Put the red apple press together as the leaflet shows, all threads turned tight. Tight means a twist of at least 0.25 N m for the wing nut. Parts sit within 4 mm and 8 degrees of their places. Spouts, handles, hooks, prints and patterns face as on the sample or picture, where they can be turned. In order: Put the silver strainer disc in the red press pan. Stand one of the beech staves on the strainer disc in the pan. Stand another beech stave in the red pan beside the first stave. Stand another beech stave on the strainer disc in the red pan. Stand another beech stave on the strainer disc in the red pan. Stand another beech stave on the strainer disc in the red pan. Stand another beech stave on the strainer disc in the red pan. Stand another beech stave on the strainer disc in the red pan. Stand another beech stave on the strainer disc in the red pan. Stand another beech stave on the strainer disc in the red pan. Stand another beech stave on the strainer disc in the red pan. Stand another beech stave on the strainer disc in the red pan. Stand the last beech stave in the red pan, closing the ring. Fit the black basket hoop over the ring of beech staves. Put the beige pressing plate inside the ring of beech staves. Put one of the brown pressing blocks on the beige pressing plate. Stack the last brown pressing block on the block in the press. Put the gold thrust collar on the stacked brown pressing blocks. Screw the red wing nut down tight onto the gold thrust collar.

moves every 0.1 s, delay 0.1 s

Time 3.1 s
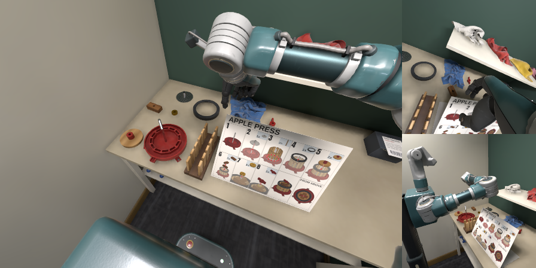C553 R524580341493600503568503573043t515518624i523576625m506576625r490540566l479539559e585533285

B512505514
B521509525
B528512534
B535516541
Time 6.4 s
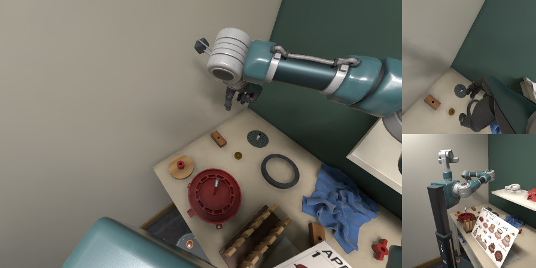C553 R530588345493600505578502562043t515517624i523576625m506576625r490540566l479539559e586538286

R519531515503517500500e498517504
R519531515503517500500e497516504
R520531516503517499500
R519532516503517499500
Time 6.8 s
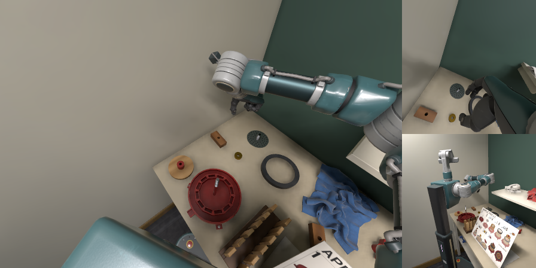C553 R539603353494599512592501539043t515517624i523576625m506576625r490540566l479539559e584548288

R519532516503517499500
R520532516503517499500
R519532516503517498500
R519533516503517498500e483521508
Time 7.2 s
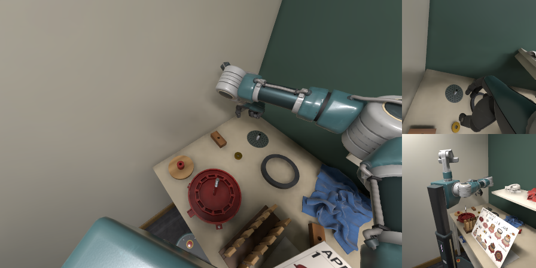C553 R548616360499599516599498515043t515517624i523576625m506576625r490540566l479539559e580557290

R520534515503517498500e482520508
R521534515503517498500e481521507
R523535513503517498500e479524507
R524536512504516499500
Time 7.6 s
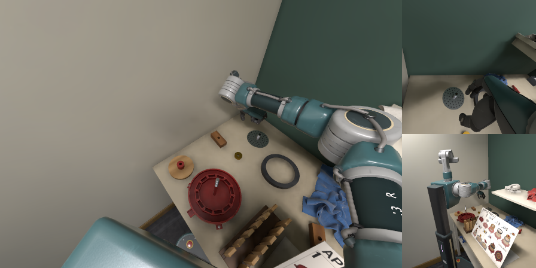C553 R557630366506598518599496491043t515517624i523576625m506576625r490540566l479539559e573565293

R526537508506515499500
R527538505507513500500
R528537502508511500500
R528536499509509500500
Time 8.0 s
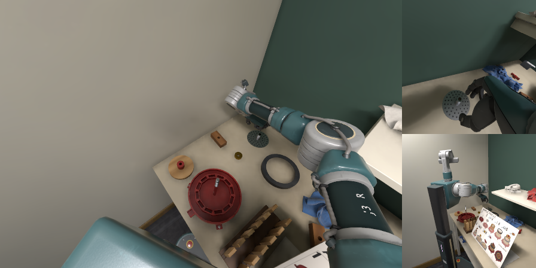C553 R567644370510597523596496472043t515517624i523576625m506576625r490540566l479539559e569573293

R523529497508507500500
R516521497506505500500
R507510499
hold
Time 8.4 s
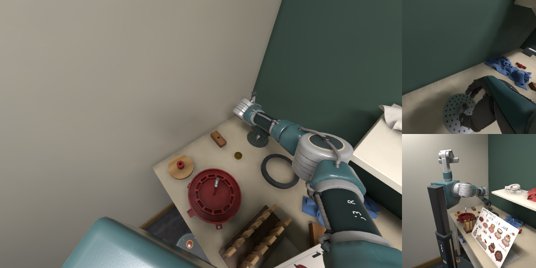C553 R577657370513594532592500461043t515517624i523576625m506576625r490540566l479539559e569581290

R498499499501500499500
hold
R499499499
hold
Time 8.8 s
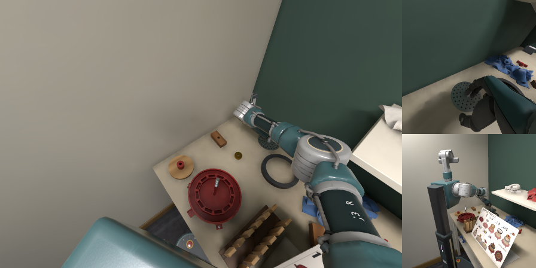C553 R578658370514593533592500461043t515517624i523576625m506576625r490540566l479539559e569582290

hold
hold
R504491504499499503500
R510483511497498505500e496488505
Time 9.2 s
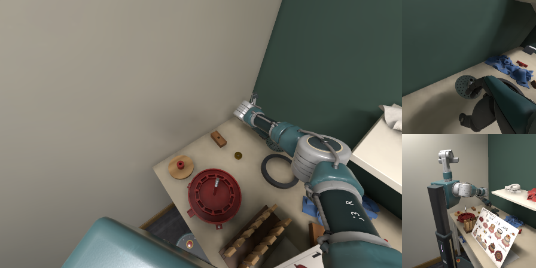C553 R578657370514593533592500461043t515517624i523576625m506576625r490540566l479539559e569582290

R517473518496498508500e491483510
R517470521495497509500
R516472519495498508500
R511479513496498506500
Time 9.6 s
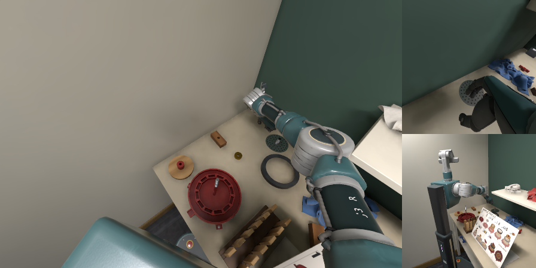C553 R583649377503596528593507464043t515517624i523576625m506576625r490540566l479539559e567576293

R504488505
hold
hold
R501499497
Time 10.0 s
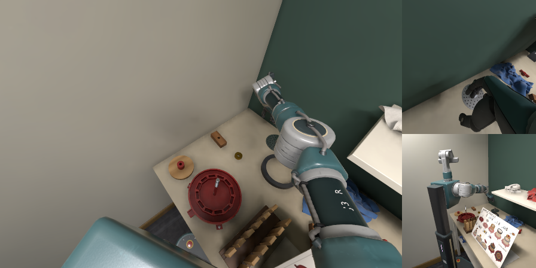C553 R587643381498597525593511465043t515517624i523576625m506576625r490540566l479539559e558573296

hold
R498499497500500500500
hold
hold
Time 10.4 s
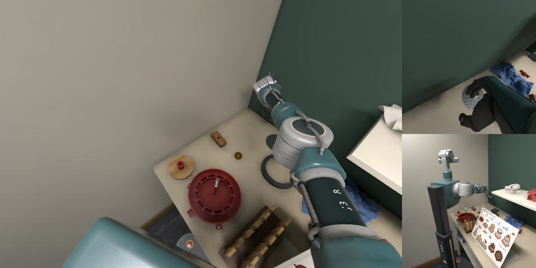C553 R587644381498597525593511465043t515517624i523576625m506576625r490540566l479539559e557574296

R498499497
hold
Re497505499
hold
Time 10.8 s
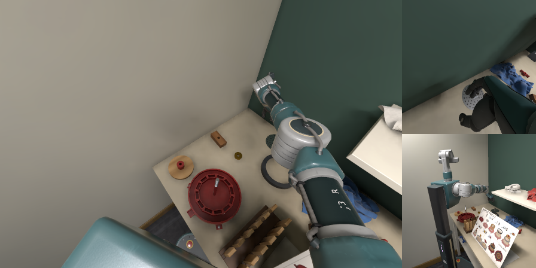C553 R587643381498597525593511465043t515517624i523576625m506576625r490540566l479539559e556574296

hold
Re497504499
R498499496
hold
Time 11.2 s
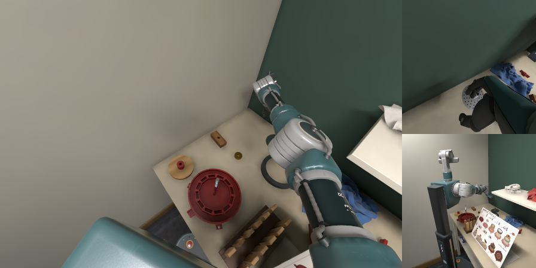C553 R587643381497597525593512465043t515517624i523576625m506576625r490540566l479539559e557576296

R499499497500500500500e493501501
Re489500502
hold
hold
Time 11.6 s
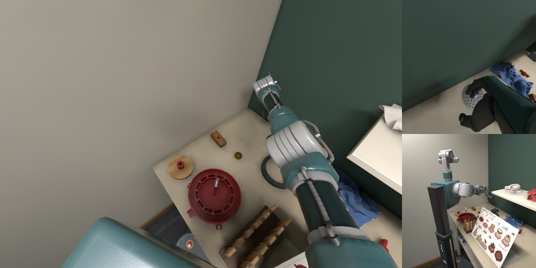C553 R587643381497597525593512465043t515517624i523576625m506576625r490540566l479539559e555577296

hold
R503504491502503498500
R507511483504506495500
R513520473505510493500e533535477
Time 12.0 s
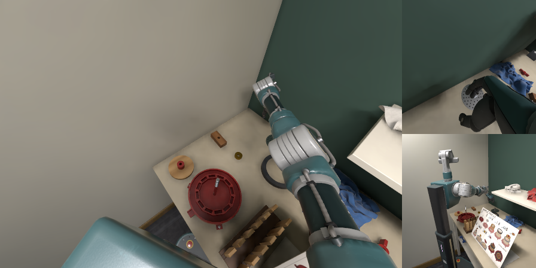C553 R588645380500596526592510463043t515517624i523576625m506576625r490540566l479539559e558579295

R516523470506512491500
R520523468506513490500
R522519470506511490500
R521513476505509493500
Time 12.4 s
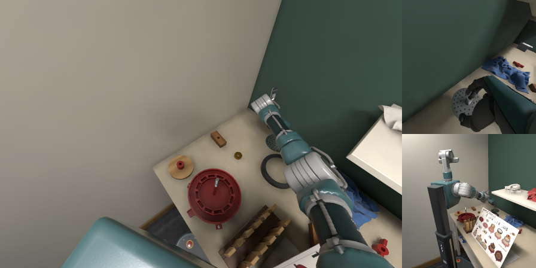C553 R597655367519592533585502447043t515517624i523576625m506576625r490540566l479539559e571596282

R518509484503506496500
R510505492502503498500
hold
hold
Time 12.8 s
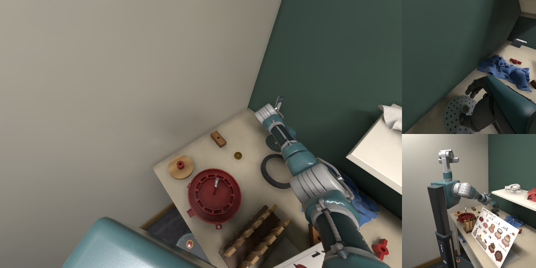C553 R602657363524590536582501443043t515517624i523576625m506576625r490540566l479539559e574598279

hold
hold
hold
R499498499
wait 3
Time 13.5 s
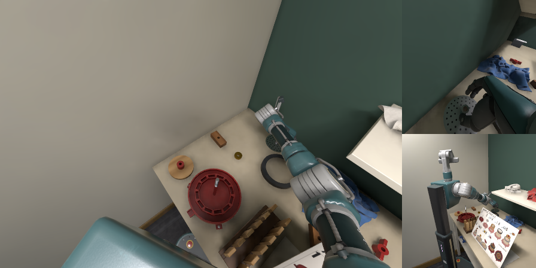C553 R602657363524590535582501443043t515517624i523576625m506576625r490540566l479539559e574598279

R499506499t500505500i500495500m500496500
R498513500
R497517500499499500500i500495500m500496500
R497515500t500503500i500495500m500496500
R498512499t500503500i500495500m500496500
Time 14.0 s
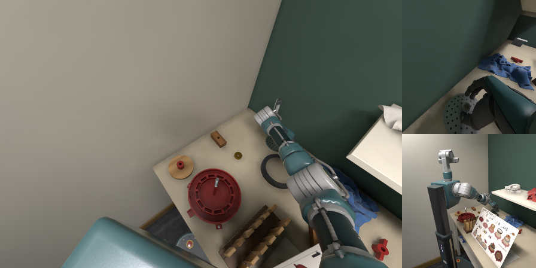C553 R602662363524591535582500443035t515522624i523571625m506572625r490540566l479539559e571599280

R498508499i500495500m500496500
Rt500503500i500495500m500496500
R499500499t500503500i500495500m500496500
Rt500503500i500495500m500496500
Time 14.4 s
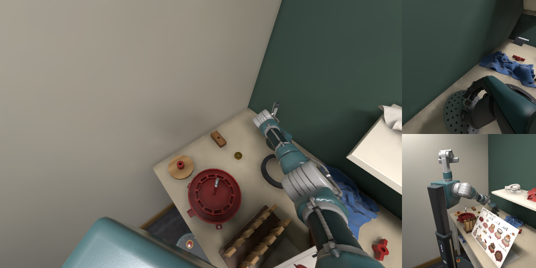C553 R602665363524591535582500443026t515525624i523565625m506567625r490540566l479539559e569599281

Rt500503500i500495500m500496500
Rt500503500i500495500m500496500
Rt500504500i500495500m500496500
Rt500501500i500499499m500496500
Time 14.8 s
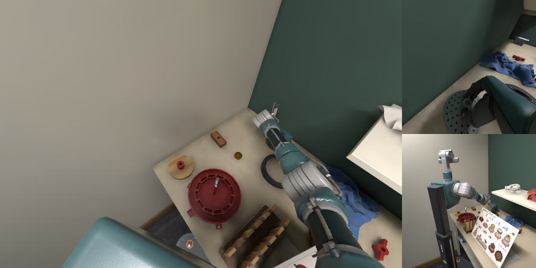C553 R602666363524591535582500443018t515528624i524560626m506562625r490540566l479539559e569599281

Rt500499500i500500499m500496500
Rt500504499i499496499m500499499
R498498499t501513497i499492498m500497498r500500497l500500498
R497492500t501514497m500497498l500500497
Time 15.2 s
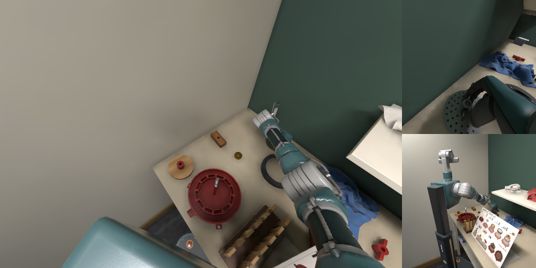C553 R602665363524591535582500443017t515527624i524559625m506560625r490540566l479539559e569599281

R494486502499499501500t501515496i499492498m500495498r500500497
R487480508498497502500t502515495i498492497m500493497r500500497l501500497
R479477514497495504500t502513496m500493497r500500497
R476472520496492506500t502515496i498491497m500492497l501501498
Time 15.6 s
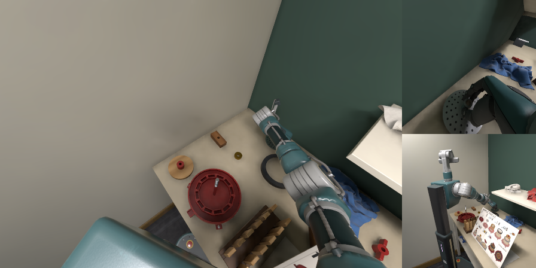C553 R598660366521592534584501446013t515531624i524557625m506560625r490540562l479539556e568597283

R478470524495489508500t502517494m500491496r500500497l500500498
R482469524495488509500t502520493i498490496l500500498
R484470523495489509500r500501497l500500498e485466521
R487475519496491506500m499491496l500501498e483465520
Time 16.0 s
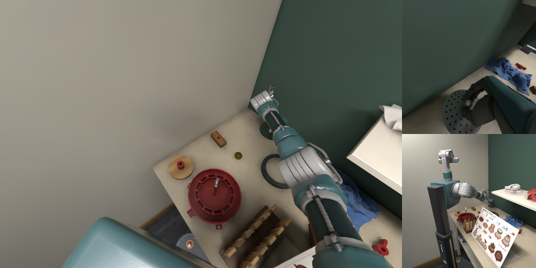C553 R590649375505596529591508458012t515531624i524557625m506560625r490540559l479539553e564586290

R491481514497493504500t503519494e479469518
R495489506
R497494501500499501500r500501499l500501499
hold
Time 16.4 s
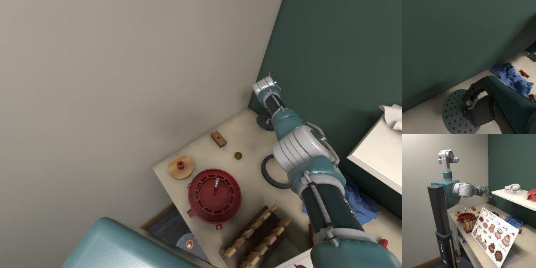C553 R587643381498597525593511465012t515531624i524557625m505560625r490541557l479540552e559578294

R499498497
Rr499501499l500501500
hold
hold
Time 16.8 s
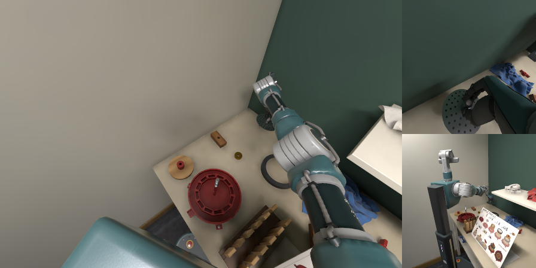C553 R587643381498597526593511465012t516531624i524557625m505560625r490542556l478541551e560579294

hold
B497500501
B490498505
B478496510
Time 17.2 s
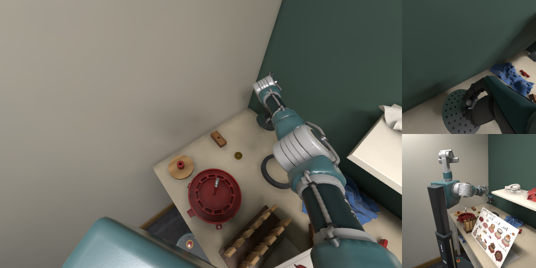C553 R587643381498597526593511465012t516531624i524557625m505560625r490542556l478542551e560579294

B466494516
B455492521
B447490525
B440489528
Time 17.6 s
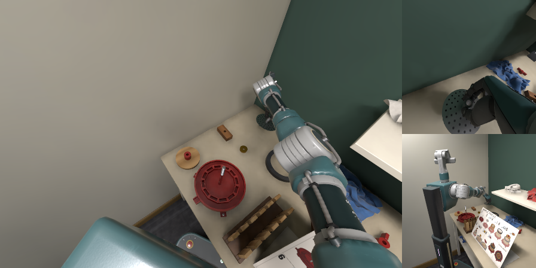C553 R587643380498597526593511465012t516531624i524557625m505560625r490542556l478542551e560579293

B435488531
B432487532
R498498497 B432487533
B433487532
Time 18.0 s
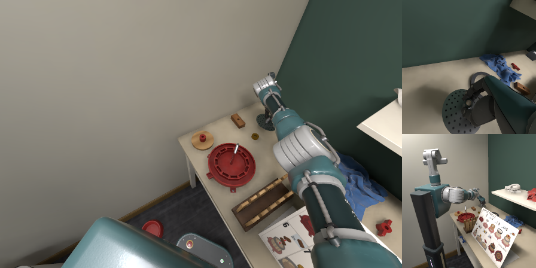C553 R587643381498597526593511465012t516531624i524557625m505560625r490542556l478542551e562579297

B436488531
B441489528
B449491524
B458492520
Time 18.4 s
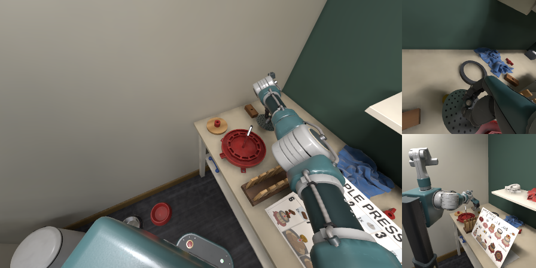C553 R587643381498597526593511465012t516531624i524557625m505560625r490542556l478542551e561579297

Rt501518494i497489496m500490495r500501500 B468494515
B479496510
hold
hold
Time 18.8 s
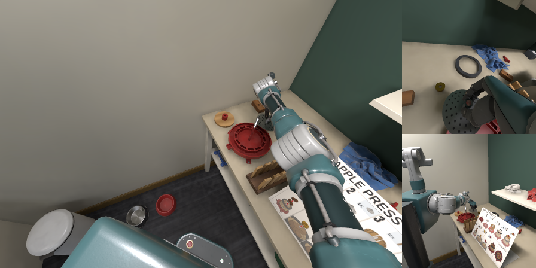C553 R587643381498597526593511465012t515531624i524557625m505560625r490543556l478542551e559578296

hold
hold
hold
hold
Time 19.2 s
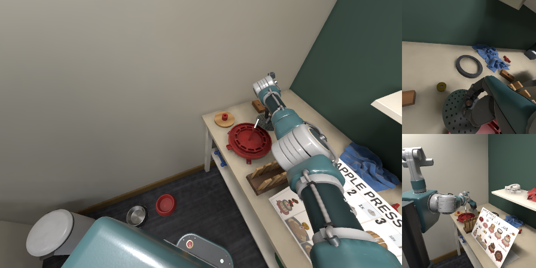C553 R587643381498597526593511465012t515531624i524557625m505560625r490543556l478542551e559578294

hold
hold
hold
hold
R497489496501496499500
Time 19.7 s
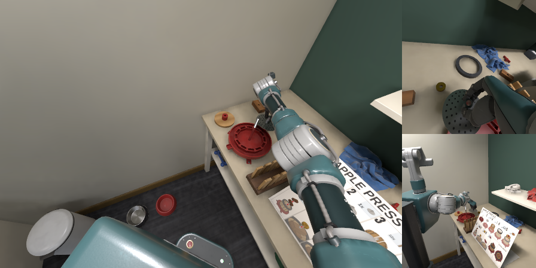C553 R587643381498597526593511465012t515531624i524557625m505560625r490543556l478542551e559579294

R494479494502492498500
R493468491503488497500
R491460490504485497500
R489455490504483497500
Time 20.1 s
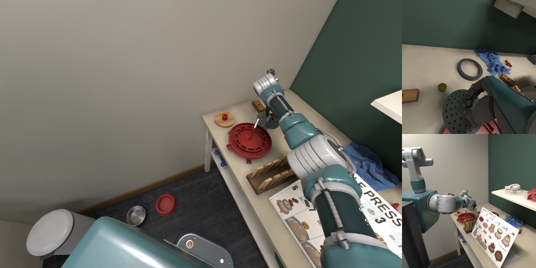C553 R585636379498596528596510475012t515531624i524557625m505560625r490543556l478542551e571583289

R487455490504481497500
R485457489505481497500e530493484
R483462487505482497500e527493484
R480472485505483498500e522497485
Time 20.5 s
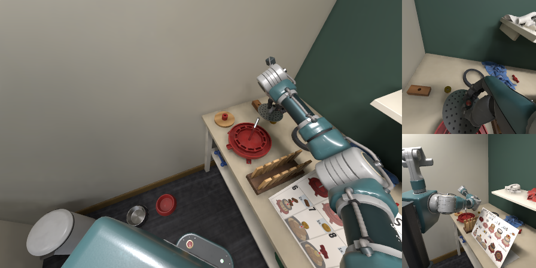C553 R580616375494594534600505504012t515531624i524557625m505560624r490543556l478542551e588582279

R477484483504485498500
R473496479504485499500
R469503477505485499500
R472506479504487499500
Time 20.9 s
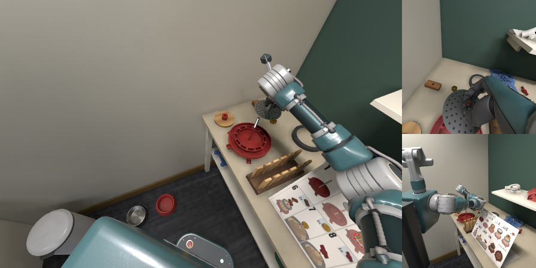C553 R572610369489592537597502523012t515531624i524557625m505560624r490543556l478542551e593583274

R479505484503490500500
R488503491501494500500
R495501496
hold
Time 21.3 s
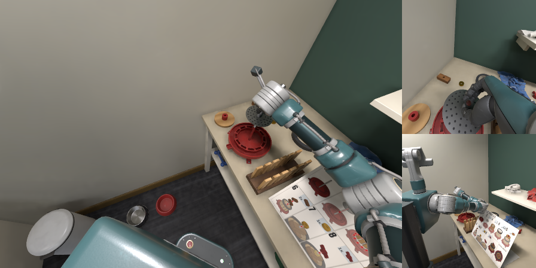C553 R563613362484590539593500538012t515531624i524557625m505560624r490543556l478542551e596588269

hold
hold
R499499500499500499500
R499499501498500499500
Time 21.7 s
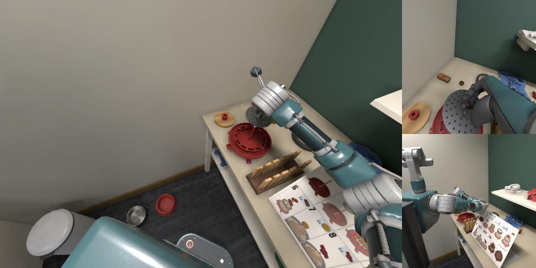C553 R563613362484591539593500538012t515531624i524557625m505560624r490543556l478542551e596587269

R498500501497500498500
R498500501496500498500
R498500501496500498500
R498500501497501498500e497494506
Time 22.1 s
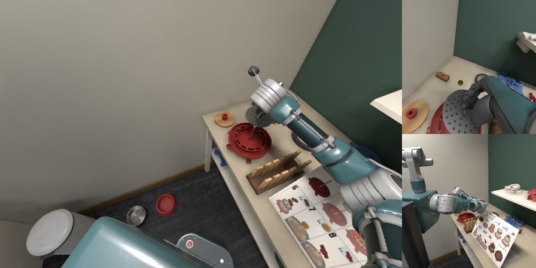C553 R563613363487593534593500538012t515531624i524557625m505560624r490543556l478542551e595586271

R498500500497501497500
R499501500497500498500
R499503500498500499500
R499505500
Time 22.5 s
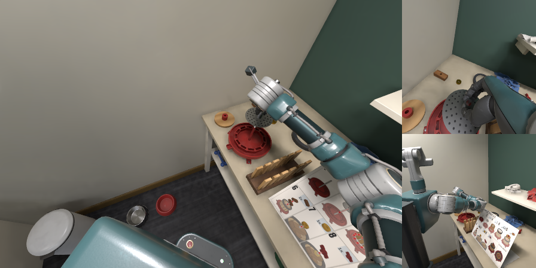C553 R563615363489595531593499537012t515531624i524557625m505560624r490543556l478542551e594585273

R498507499
R498509499
R498515499
R499522499
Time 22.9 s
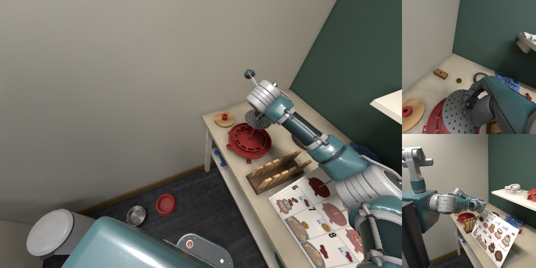C553 R563618363489595531593499537012t515531624i524557625m505560624r490543556l478542551e593586273

R499528499
R499530500e497511496
R499531500e497510496
R499531499e496511496
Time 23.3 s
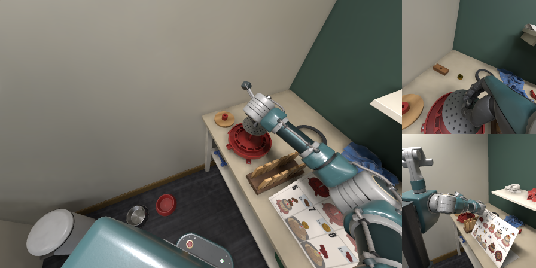C553 R563631363489595530593499537012t515531624i524557625m505560624r490543556l478542551e592592270

R498531499e495513495
R498531499501500500500e495513495
R499531499502500500500e496513494
R499530499502500501500e496512494
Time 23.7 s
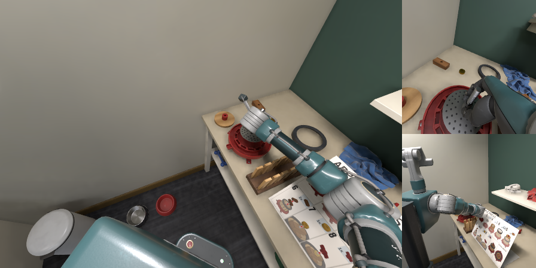C553 R563643363489594531593499537012t515531624i524557625m505560624r490543556l478542551e590596269

R499527499e495510495
R499523499501500500500e495508497
R499518499
R499513499
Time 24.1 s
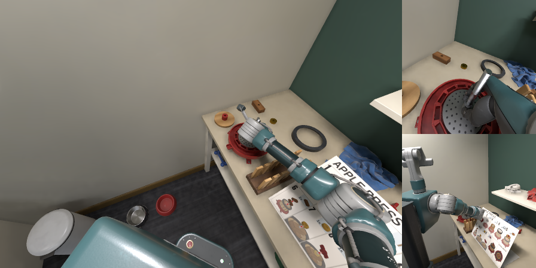C553 R563654363488594533593499537012t515531624i524557625m505560624r490543556l478542551e588600267

R499506499
hold
hold
hold
Rt501515495i498492497m500493497
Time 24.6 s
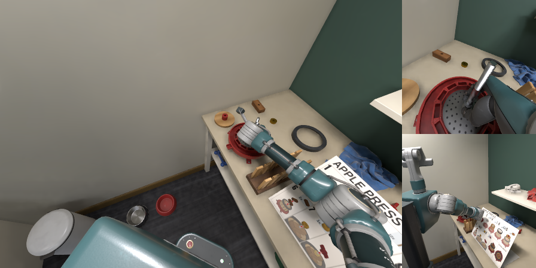C553 R563657363488594533593499537012t515531624i524557625m505560624r490543556l478542551e588602267

R499499500t500505499i499497499m500498499
R499498500t500499500i500501500m500501500
Rt500499500i500501500m500501500
R499494500t500499500i500502500m500502500
R499489499t500498500i500502500m500502500
R499483499t500495500i500507500m500506500r500499501l500499501
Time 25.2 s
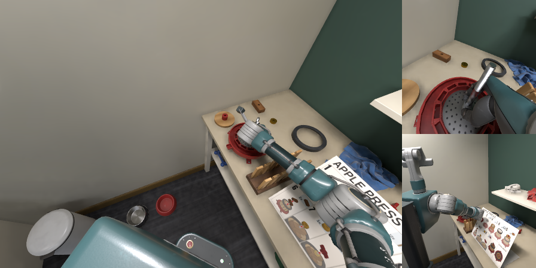C553 R563655363488594533593499537018t515528624i524560626m505562625r490543556l478542551e588601267

R499478499t500489500i500514500m501512500r500498504l500500503
R499469500t500489500i500515500m501512501r500499503l500499504
R499463500t500493500r500499507l501498506e508485505
R498459499m501504500r500499505e508482507
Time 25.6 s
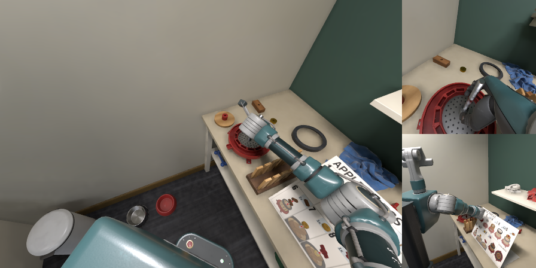C553 R563645363488594533593499537040t515518624i524573626m506574625r490541560l478541554e590599267

R498458499r500499505l501499502
R499460499m500501500r500500502l500500502
R499463499r500500502
R501471494
